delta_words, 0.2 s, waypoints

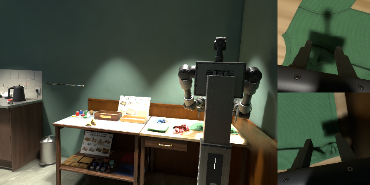R 1020 507 2003, 4 98 17, 97 0 -25, 46. L 723 494 2115, 7 96 26, 97 0 -26, 46. Base. Camera 1423, 0 12 99, 100 -3 0

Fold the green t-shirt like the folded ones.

R left 5 down 8 near 1 tipaway 0 close 6 L left 9 down 8 near 9 close 9
